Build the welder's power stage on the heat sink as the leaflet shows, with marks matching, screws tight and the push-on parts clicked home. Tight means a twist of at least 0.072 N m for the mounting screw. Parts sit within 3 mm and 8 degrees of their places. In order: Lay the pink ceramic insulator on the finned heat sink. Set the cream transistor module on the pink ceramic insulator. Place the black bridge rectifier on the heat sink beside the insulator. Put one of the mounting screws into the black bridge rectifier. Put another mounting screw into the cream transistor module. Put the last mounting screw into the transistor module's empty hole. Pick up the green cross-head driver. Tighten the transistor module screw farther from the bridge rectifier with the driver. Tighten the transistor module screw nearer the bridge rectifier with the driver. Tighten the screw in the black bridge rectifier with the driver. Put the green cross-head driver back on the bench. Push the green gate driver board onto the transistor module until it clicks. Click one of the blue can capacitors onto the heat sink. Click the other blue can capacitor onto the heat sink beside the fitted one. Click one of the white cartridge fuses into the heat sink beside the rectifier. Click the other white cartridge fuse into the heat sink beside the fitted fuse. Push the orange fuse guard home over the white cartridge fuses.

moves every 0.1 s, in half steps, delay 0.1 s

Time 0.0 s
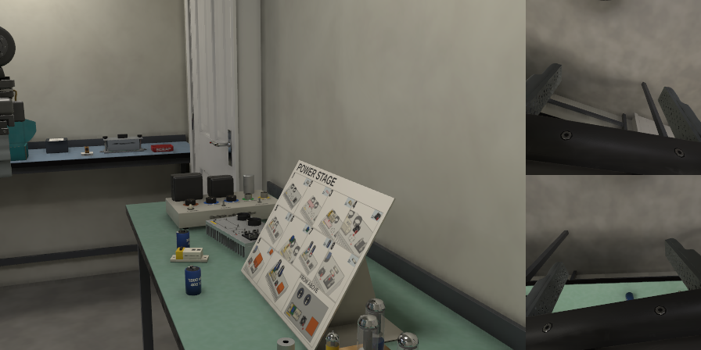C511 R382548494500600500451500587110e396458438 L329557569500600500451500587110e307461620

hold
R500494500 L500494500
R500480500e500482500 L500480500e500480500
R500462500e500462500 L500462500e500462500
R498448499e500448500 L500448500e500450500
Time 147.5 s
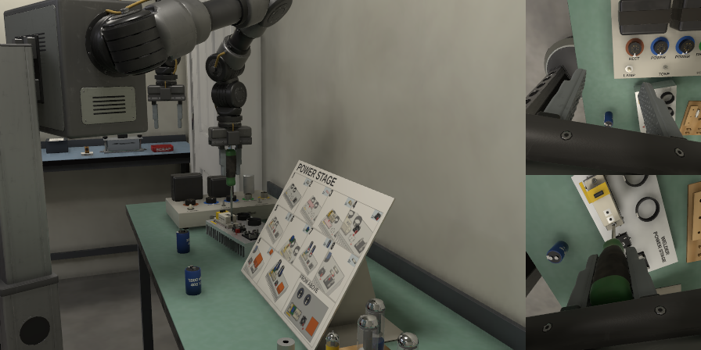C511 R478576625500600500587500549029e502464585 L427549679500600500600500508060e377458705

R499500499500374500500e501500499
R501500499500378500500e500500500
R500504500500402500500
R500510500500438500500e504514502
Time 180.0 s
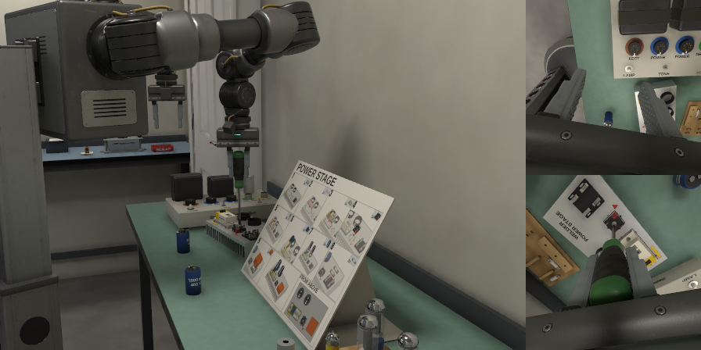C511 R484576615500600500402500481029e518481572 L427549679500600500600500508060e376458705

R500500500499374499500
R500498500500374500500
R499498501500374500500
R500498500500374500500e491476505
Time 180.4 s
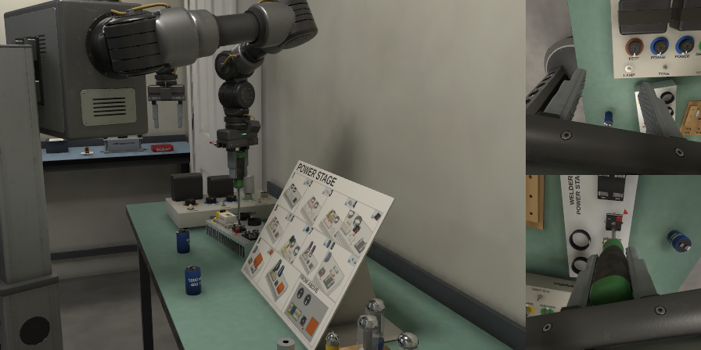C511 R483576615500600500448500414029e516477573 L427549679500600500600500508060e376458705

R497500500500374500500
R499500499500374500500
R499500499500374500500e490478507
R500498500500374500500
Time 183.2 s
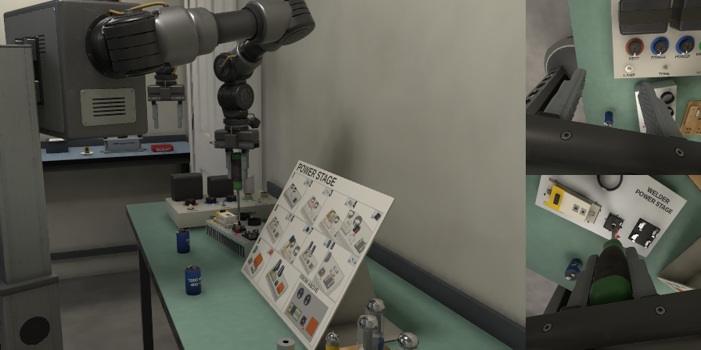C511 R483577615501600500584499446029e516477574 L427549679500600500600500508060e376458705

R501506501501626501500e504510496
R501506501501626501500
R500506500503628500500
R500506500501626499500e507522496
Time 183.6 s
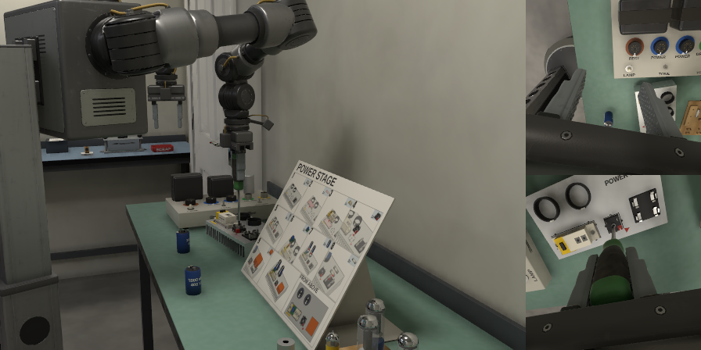C511 R483577615500600500518500402029e517480573 L427549679500600500600500508060e376458705

R501506501501628501500
R501506501501626501500
R501506499501626501500e505510493
R501506499503626500500e500494497
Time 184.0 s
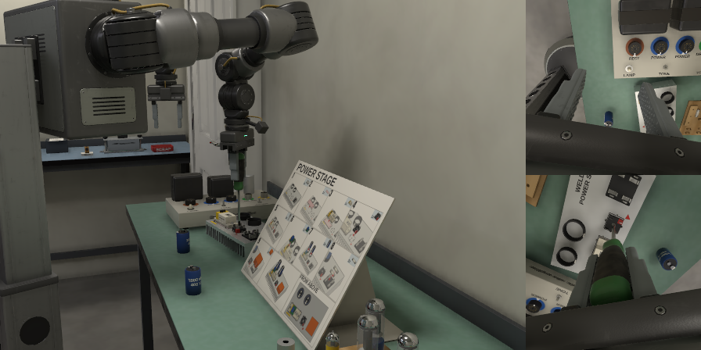C511 R483577615501600499440500420029e518483573 L427549679500600500600500508060e376458705

R500506500503628500500
R500506500500626500500
R500506500500626500500
R500506500501620501500e506520495
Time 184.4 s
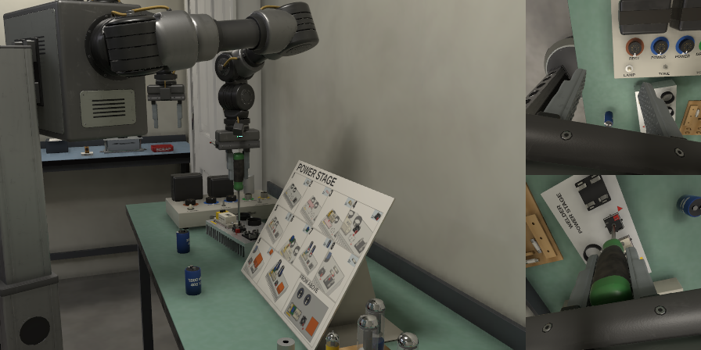C511 R483577615500600499401500489029e518484572 L427549679500600500600500508060e376458705

R501506499503582500500
hold
R500506500
R500506500500502500500
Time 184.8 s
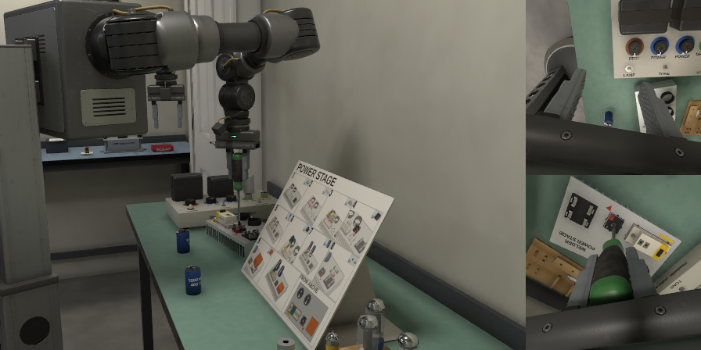C511 R483577615500600500406500534029e519485572 L427549679500600500600500508060e376458705

hold
hold
R500498500500482500500e496478504
R500492500500458500500e493464507
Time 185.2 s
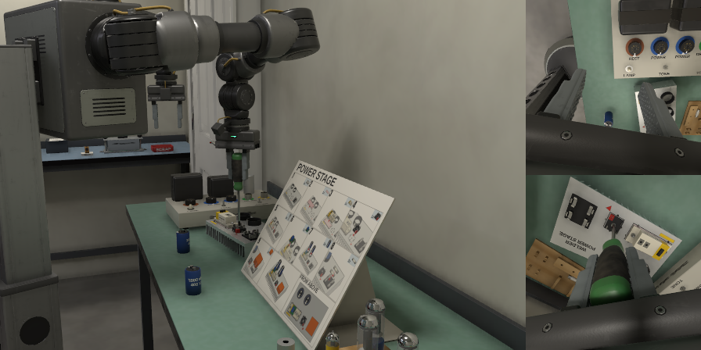C511 R483577615500600500406500534029e519484572 L427549679500600500600500508060e376458705

R501490501500424500500e491460505
R499492501500396500500e491468505
R499498501500378500500
R500498500500374500500
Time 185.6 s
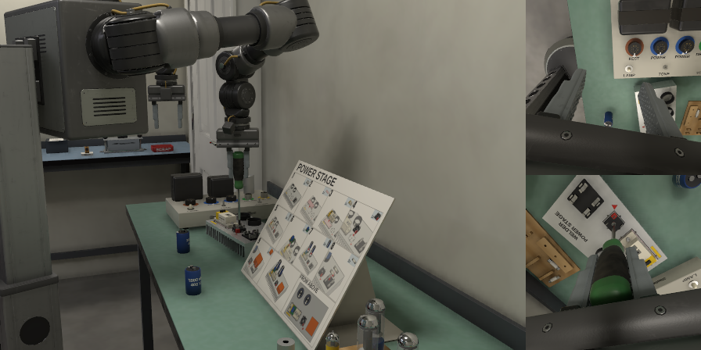C511 R483576615500600500402500481029e517478573 L427549679500600500600500508060e376458705

R503500500500374500500
R500498500500374500500
R499500501500374500500
R497500500501374499500
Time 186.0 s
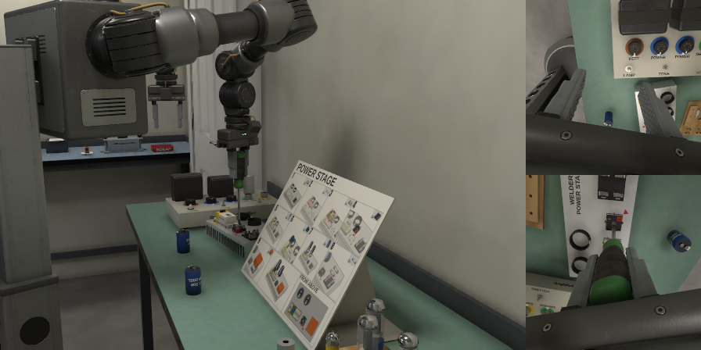C511 R484576615500600500449500414029e516475574 L427549679500600500600500508060e376458705

R499498501501376499500
R499498499500376500500
R499500499500374500500e488478508
R499500499500374500500
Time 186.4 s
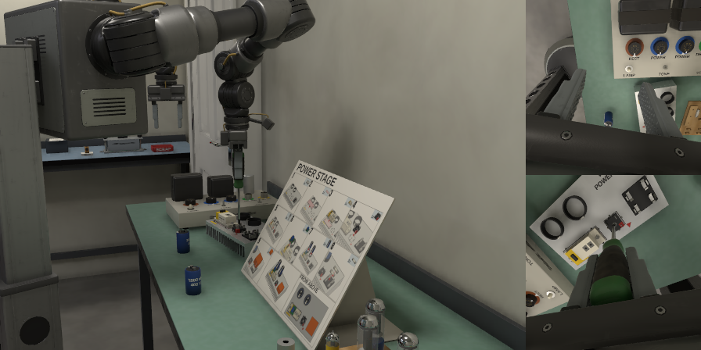C511 R483576615500600500529500404029e514472575 L427549679500600500600500508060e376458705

R500498500500374500500
R497500500500374500500
R499498499500374500500e485476508
R499500499500374500500
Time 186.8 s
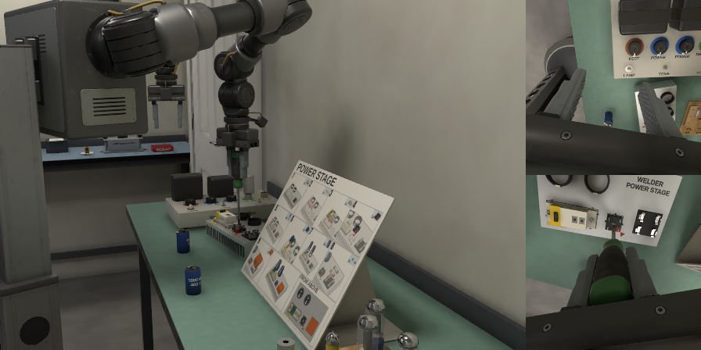C511 R483576615500600500590500457029e512468576 L427549679500600500600500508060e376458705

R499498499500374500500
R499498499500374500500
R500500497500374500500
R501500499500374500500
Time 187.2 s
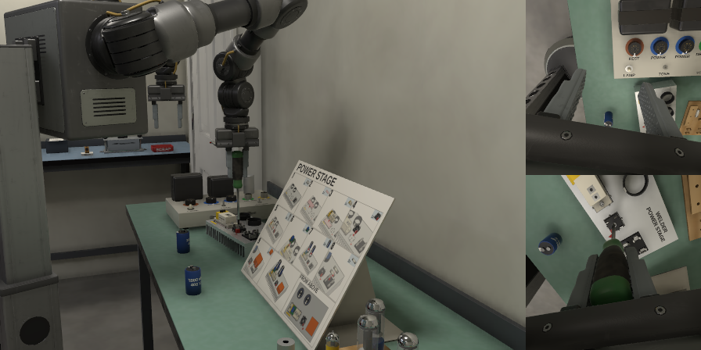C511 R483576615500600500592500538029e510464578 L427549679500600500600500508060e376458705

R501500499500374500500e503502497
R501500499500380500500
R501506499500402500500
R501510499500436500500e506514500
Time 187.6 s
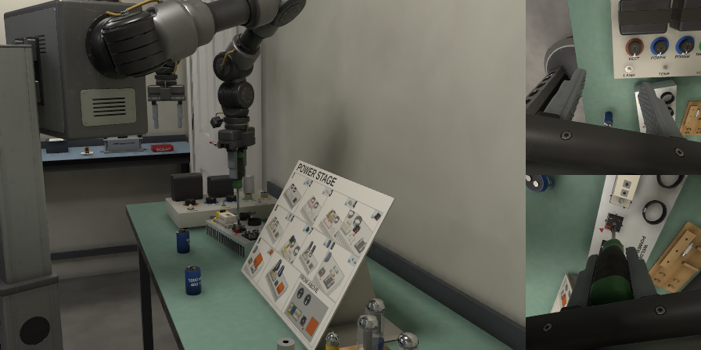C511 R483576615500600500536500593029e509464578 L427549679500600500600500508060e376458705

R499510501500508500500e519534494
R500506500500574500500e522540491
R500506500501614501500
R500506500501624501500
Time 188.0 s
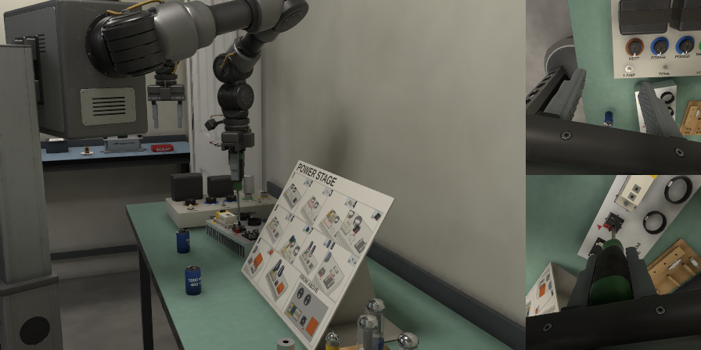C511 R483577615501600500539500592029e512468577 L427549679500600500600500508060e376458705

R500506500501626501500e510524493
R499506501501626501500
R499506501500626500500
R499506501500626500500
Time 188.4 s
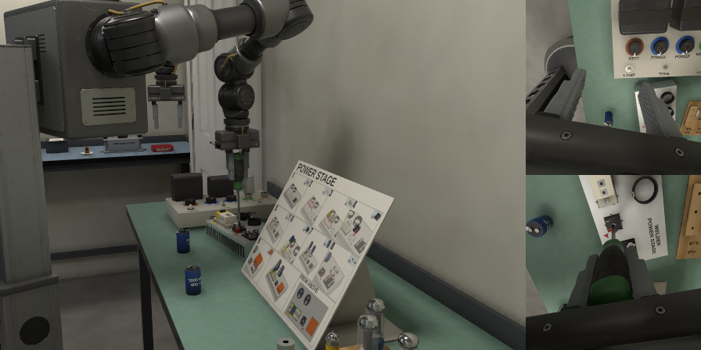C511 R483577615501600500597499526029e514474575 L427549679500600500600500508060e376458705

R501506501501628501500
R500506500501628501500e510526493
R501506501501626501500
R500506500501628501500e506514495
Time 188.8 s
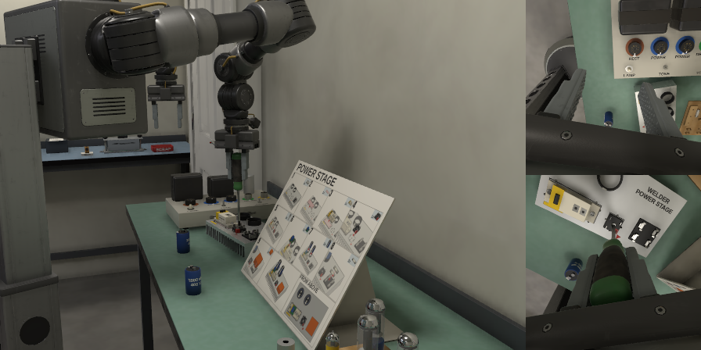C511 R483577615501600500584499446029e516478574 L427549679500600500600500508060e377458705

R500506500501626501500
R500506500500628500500e504512496
R501506501500628500500
R501506501501626501500
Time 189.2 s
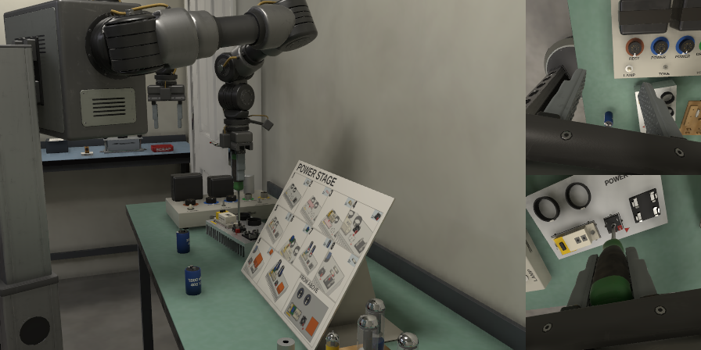C511 R483577615500600499518499402029e517480573 L427549679500600500600500508060e376458705

R500506500503626500500
R501506499503626500500e506516495
R501506499501626501500e500498500
R501506501501626501500
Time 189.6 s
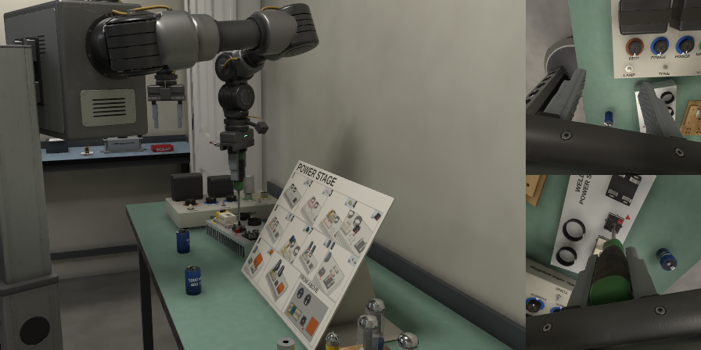C511 R483577615500600500440500420029e518482572 L427549679500600500600500508060e377458705

R500506500500626500500
R500506500500626500500e504514496
R501506499501628501500e502508496
R501506499501620501500
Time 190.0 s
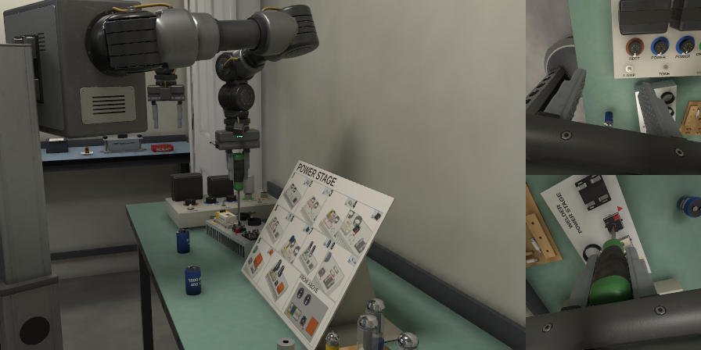C511 R483577615500600500402500479029e518484572 L427549679500600500600500508060e377458705

R500506500501580499500
R500506500500538500500
hold
hold
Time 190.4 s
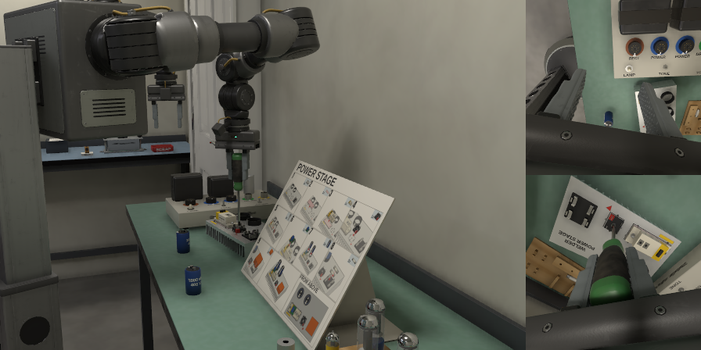C511 R484577615500600500406500534029e519485572 L427549679500600500600500508060e376458705

hold
R500498500500482500500
R500492500500458500500
R500490500500424500500e497476503
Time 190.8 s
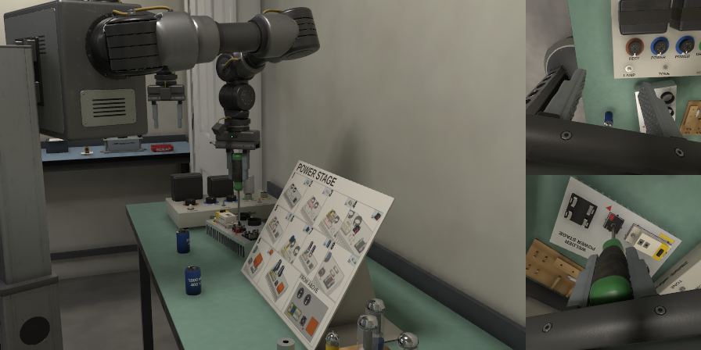C511 R484577615500600500404500527029e519484572 L427549679500600500600500508060e376458705

R500494500500396500500e494472505
R499496501501380499500
R499500501500374500500
R499498501500374500500
